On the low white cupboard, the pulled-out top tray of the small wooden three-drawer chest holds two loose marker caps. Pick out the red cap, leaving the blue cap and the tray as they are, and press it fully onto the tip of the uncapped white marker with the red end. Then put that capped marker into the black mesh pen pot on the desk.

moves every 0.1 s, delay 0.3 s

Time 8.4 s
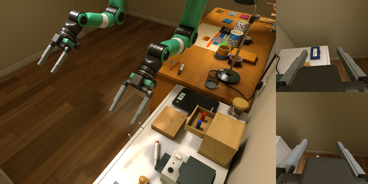C543 R406611405450554432419500559080e471590495 L486617347450554432419500559080e552591437

hold
B500500502
B500499507
B501498514
B502497522
B503496530
B503495537
B503494544
B503493550
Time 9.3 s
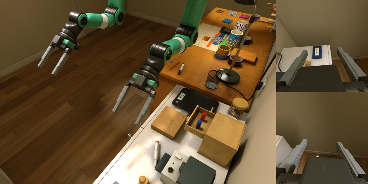C543 R408611400453554430417500555080e470590492 L491617345453554430417500555080e554591439

B504492557
B505491563
B505490568
B506490573
B506490577
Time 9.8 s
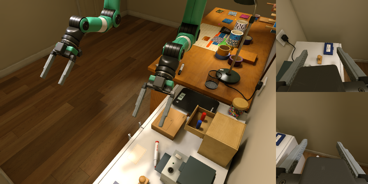C543 R423611379468554422408500538080e465590482 L515617341468554422408500538080e558591445

B507489581
B506488584
B507488587
B507488589
B507488590
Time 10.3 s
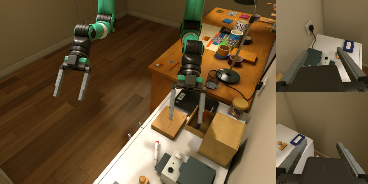C543 R449611356490554417401500512080e462590466 L548617344490554417401500512080e561591455

B507488591
B507488591
B508487591
B507487590
B507488588
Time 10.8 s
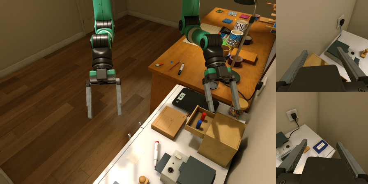C543 R482611340514554417401500484080e465590448 L581617356514554417401500484080e562591468

B507489585
B507489582
B506489578
B505490574
B505491569
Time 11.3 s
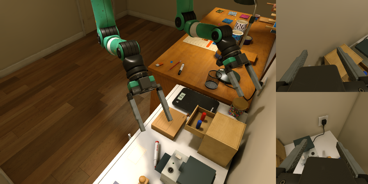C543 R526611333540554426412500452080e472590431 L613617381540554426412500452080e559591480

B505491564
B505492559
B504493553
B503494546
B503494539
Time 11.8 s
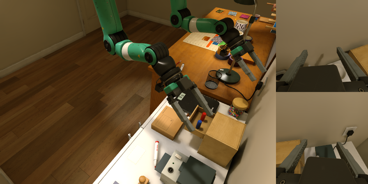C543 R554611337555554437425500434080e481590420 L629617403555554437425500434080e554591488

B502495531
B502496524
B501498517
B501499510
hold
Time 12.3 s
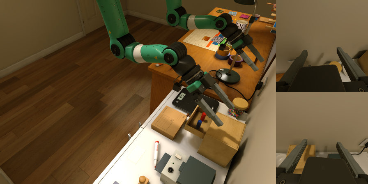C543 R572611343564554445435500424080e487590415 L636617419564554445435500424080e550591492

hold
hold
hold
R496508499502503500460 L494502495500501500460
R490518497504506500460 L487505490500501501460
R482532497507511501460 L475509482500502501460
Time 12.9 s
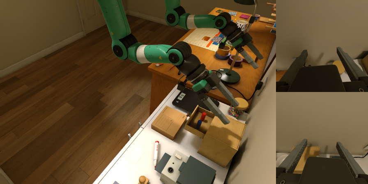C543 R574611344565554447437500422080e488590414 L637617422565554447437500422080e550591493

R474543496509514501460 L465512476501503501468
R467550498511517501467 L456515470501504501500
R462554500512519501500 L449517468501504502500
R457555504512520501500 L445518466500504502500
R455555507512521501500 L442518467500505502500
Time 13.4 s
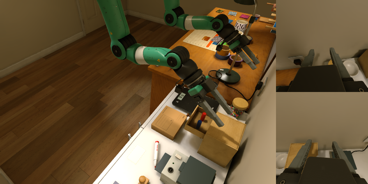C543 R569620343559558444429505430042e485591416 L630619417564555446435500424032e547592492

R453554510512521501500 L441518467500505502500
R452552513512520501500 L440518468500505502500
R451549515512520501500 L439518468501505502500
R450548517513520501500 L438518469501505502500
R450546519513520501500 L439519470501505503500
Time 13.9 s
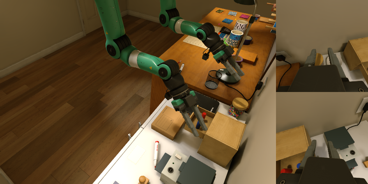C543 R551643346541569441412515455031e479593421 L606627403559557443431499428031e540592491

R450545520513520501500 L440519470500505503500
R452543521513520501500 L442520471500506503500
R454542520513520501500 L445521472500506503500
R460538517513520501500 L453521475501506503500
R468534512512519501500 L462521477501506503500
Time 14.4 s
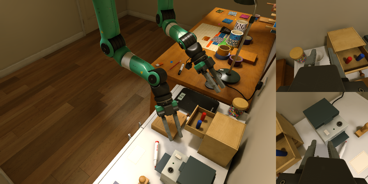C543 R532661353525579445403519483031e473594426 L583634391554559440427497432031e536592487

R478527507510516501500 L474518482501505502500
R487520503508513501500 L484515487501505502500
R494512500505508501500 L493510493
R498506500 L497506496500502501500
hold
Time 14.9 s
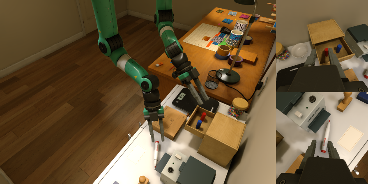C543 R520673358513587452402519508031e473594426 L569641383548561437423496437031e534590481

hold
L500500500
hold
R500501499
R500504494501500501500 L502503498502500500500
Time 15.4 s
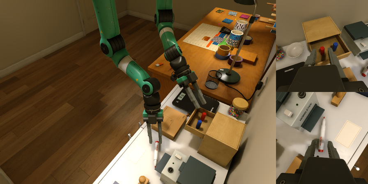C543 R519675358510588454403518513031e474594425 L568643382546561436421495439031e534589480

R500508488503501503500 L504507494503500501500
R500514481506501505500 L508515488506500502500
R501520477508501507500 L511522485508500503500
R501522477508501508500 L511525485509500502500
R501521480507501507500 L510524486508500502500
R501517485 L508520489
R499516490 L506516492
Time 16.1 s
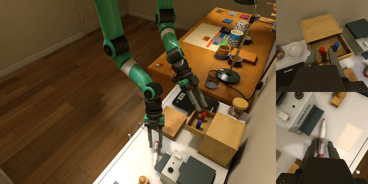C543 R519681351504592460402511515031e483592414 L571649378545567441421498438031e536585471

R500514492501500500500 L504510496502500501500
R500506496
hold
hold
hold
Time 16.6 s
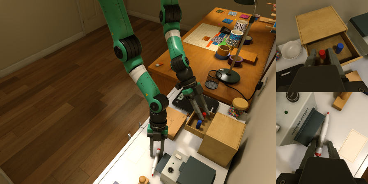C543 R520686346500593464402506516031e492585402 L573655375544570444421500438031e538577460

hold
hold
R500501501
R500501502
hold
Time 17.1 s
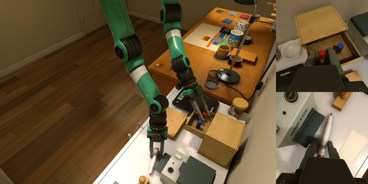C543 R519686347500593464402506516030e492585402 L573655375544570444421500438031e538577459

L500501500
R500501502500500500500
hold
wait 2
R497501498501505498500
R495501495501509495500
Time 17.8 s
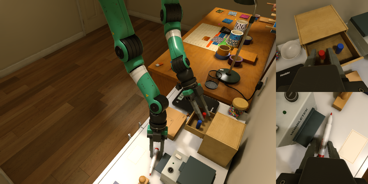C543 R519686347500593464401506516031e492586403 L573655375544570444421500438031e538577459

R493500491502513493500
R492500489501514493500
R492501489
R494501491499506497500
hold
hold
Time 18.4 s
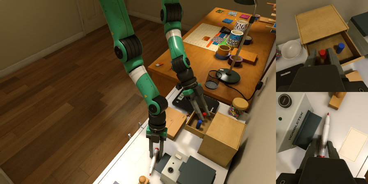C543 R518686346501594466405511529030e491585401 L573655375544570444421500438031e538577459

hold
R496501494498499499470 L499499498500500500469
hold
hold
hold
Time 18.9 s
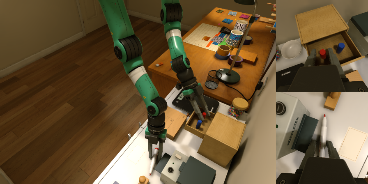C543 R518686345501595467406512533030e491585400 L573655375544570444421500438031e538577459

hold
hold
R502500493497499499500
hold
R502499493 L501498499
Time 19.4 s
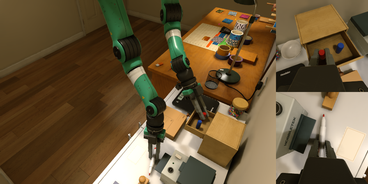C543 R516686346500595468406512533016e490585401 L573655375544571444421500438016e538577459

R500493498 L501490498
R497485504496498498500 L499479498
R492478516495494500500 L496470497499501501500
R492472520490489500500 L492467497499502503500
R495471519486485500500 L489468495498503505500
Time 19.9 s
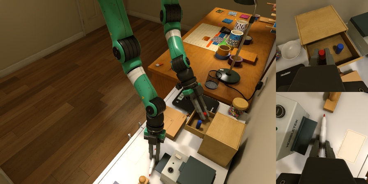C543 R516684345502594465406513531016e488587404 L573652374544571444421500438016e538579461

R497473517484482500500 L488472494498504507500
R501477514483481499500 L487478493498504507500
R503481512482480499500 L487482492498505508500
R505483510482480499500 L487485491498505508500
R505485509482480499500 L486487492498505509500
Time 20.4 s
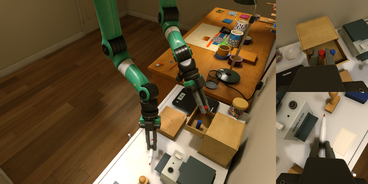C543 R515675352509587452402517512016e474594423 L569641373537572442419494441016e537583468

R506486508482480500500 L487489492498504509500
R507487507482480500500 L486491492497504509500
R508488507482480500500 L487493492497505509500
R508489506482480499500 L486494492497505509500
R508490506482480499500 L486494492497505509500
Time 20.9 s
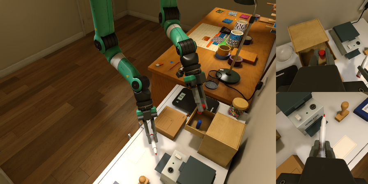C543 R517669355524574437403516482016e465594434 L564636370525574438417483446016e538583468

R508491506483480499500 L486495491498505509500
R509492505483480500500 L486496492498505509500
R509491505483480500500 L487497492498505509500
R509492504482480500500 L487498493498505509500
R509492504482480499500 L486498493497505509500
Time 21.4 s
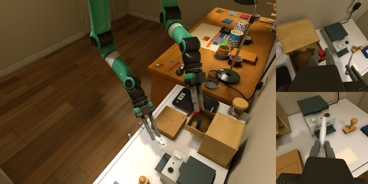C543 R520665357543558431412509454016e461594439 L559634367512574434417472453016e539582467

R509493504482480499500 L486499493497505509500
R510493504483480499500 L486499492497505509500
R510493504483480499500 L487500492498505510500
R510493503483480499500 L487501493498505510500
R510493503483480499500 L488502494498506510500
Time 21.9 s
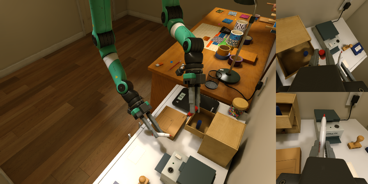C543 R523662359561542432427495431016e464594439 L553633364499573431418460459016e541581465

R510493503483480500500 L488502494497506509500
R510494503483480500500 L489502494497505509500
R509494502484481500500 L490503495498504508500
R507495501486484499500 L492503497498504507500
R505495501489487499500 L494503498499503505500
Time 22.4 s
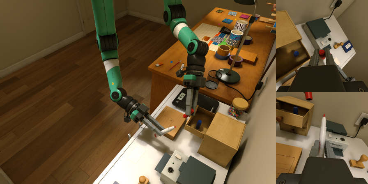C543 R527659360578527443448478418016e469595430 L548634361485569430421449466016e543579462

R503496500 L496502499499502504500
hold
hold
hold
hold
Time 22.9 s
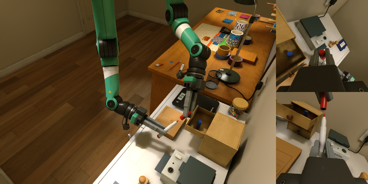C543 R529657360586519453461466414016e470594419 L546635360477567429424442470016e545577461

hold
hold
hold
R500500499
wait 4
R501499500 L499501500499499499500
R502497500 L497501499499499498500
R503496501 L495502499498499497500
R503495501 L494503499498499497500
R504494501 L494505499
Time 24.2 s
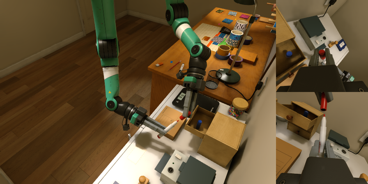C543 R529657360586519454461466414016e470594419 L546635360478567429423443470016e545577461

R504493501 L494506500499499498500
R505492500 L494507499
R505492501 L494507499
R505492501 L495507499
R504493501 L496506499
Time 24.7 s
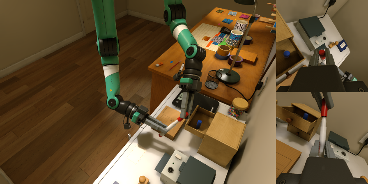C543 R531655360586519454461466414016e470594423 L544637360481566427422445470016e542578462

R504494501 L496506500
R504494500 L496506500
R504494500 L496506500
R505493501 L495508501
R505492501 L494509501
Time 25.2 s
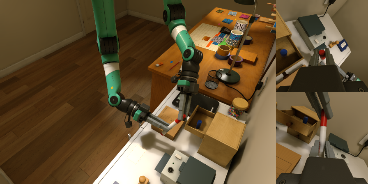C543 R532653360586520453461467414016e469595427 L542639359482565427422445470016e542578461

R506491501
L493509502
hold
hold
hold
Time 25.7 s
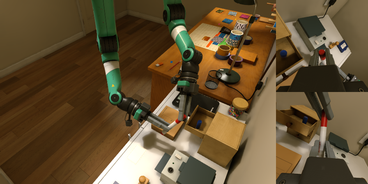C543 R532653360585522452460467414016e469595429 L542639359482565426422445470016e542577461

R503494500 L495507503
R502497500 L496504503
R500499499 L498502503
R499500499 L499501503
L500500502
hold
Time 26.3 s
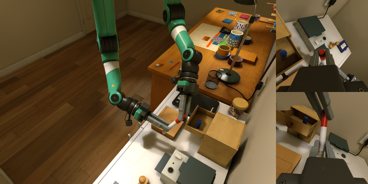C543 R532653360586521453461467414016e469595428 L542639359482565426422445470016e542578461

hold
hold
R499500500500500500527 L501500501501500500500
hold
hold
R500501500
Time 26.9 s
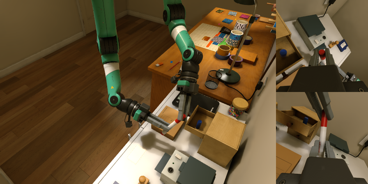C543 R532653360587519454462466414016e469595427 L542639359481565427422444470016e542578461

L500500500
hold
R499500501
R493499506 L501500502
R485498512500499500500 L502500506499498498500
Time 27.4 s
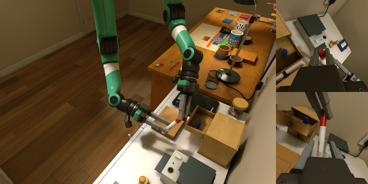C543 R532653360587519454462466414043e469595426 L542639360481566427422445470016e542578461

R477497525500495500500 L505501515497494495500
R471497537500489500500 L508501525495490491500
R469498549500484500500 L512501536493487489500
R469500557500480500500 L515500545492486488500
R471502562500479500500 L517500552492486488500
R472503565501479500500 L518500556493488489500
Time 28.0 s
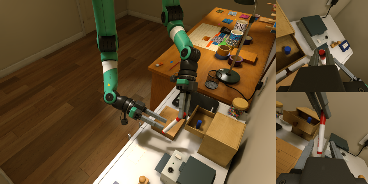C543 R524652370590519461469466411043e469595433 L544639366492564424421449466016e539585471

R474503564501482500500 L518501558494490491500
R476502561501485500500 L518501557495491493500
R480502552500488499500 L515501549497493495500
R485501541 L512501539498495496500
R491501525500495499500 L507500524
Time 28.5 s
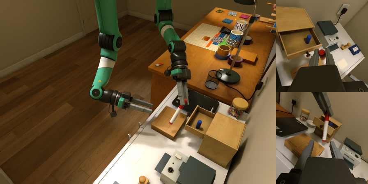C543 R514653391596520482490466407043e472594435 L550640385511558419421456458016e533594496

R495500513
hold
hold
hold
hold
